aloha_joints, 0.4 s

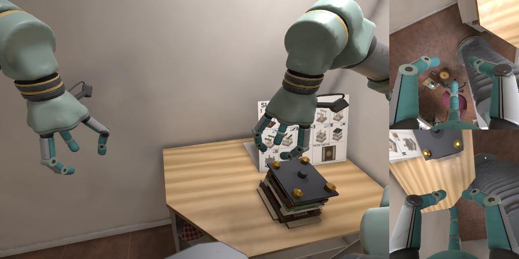R joints 114 68 -78 129 -115 142 66, 313 -320 316, 0 0 -100, -59 81 0, 36, tips 0 -26 146, 22 13 146, -22 13 146. L joints 114 29 -90 102 -108 120 -56, 451 108 316, 0 0 -100, 0 -100 0, 63, tips 0 40 147, 35 -20 147, -35 -20 147. Torso joints 369. Base. Camera 106 -33 596, 74 -29 -61, -36 -93 0
[1.985, 0.502, -1.562, 1.775, -1.887, 2.095, -0.984, 0.45, 0.000, 0.040, 0.147, 0.035, -0.020, 0.147, -0.035, -0.020, 0.147, 1.994, 1.189, -1.359, 2.259, -2.014, 2.480, 1.153, 0.25, 0.000, -0.026, 0.146, 0.022, 0.013, 0.146, -0.022, 0.013, 0.146, 0.369, 0.000, 0.000, 0.000]

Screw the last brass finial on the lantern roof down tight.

done
